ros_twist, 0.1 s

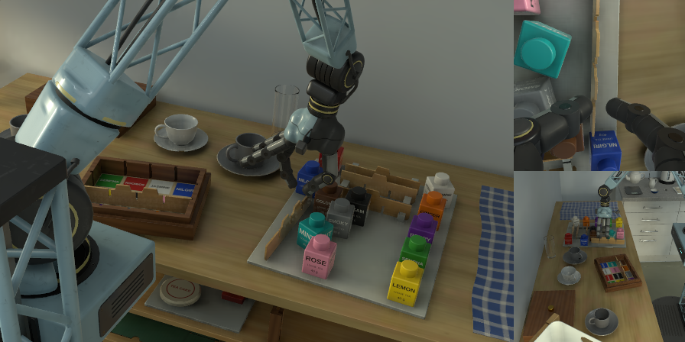R 617 -203 118, 1 14 -99, 6 99 14, 13, tips 0 -19 176, 30 122 159, 0 17 178, -30 124 157. Base. Camera -494 -529 849, 79 31 -53, 40 -91 7

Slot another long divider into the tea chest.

twist: {linear: {x: 0.000, y: 0.004, z: -0.081}, angular: {x: 0.00, y: 0.00, z: 0.00}}
gripper: {position: 0.013}
thumb: {thumb_x: 0.000, thumb_y: 0.000, thumb_z: 0.000}
index: {index_x: 0.000, index_y: 0.000, index_z: 0.000}
middle: {middle_x: 0.000, middle_y: 0.000, middle_z: 0.000}
ring: {ring_x: 0.000, ring_y: 0.000, ring_z: 0.000}
cmd_vel: {linear: {x: 0.000, y: 0.000}, angular: {z: 0.00}}
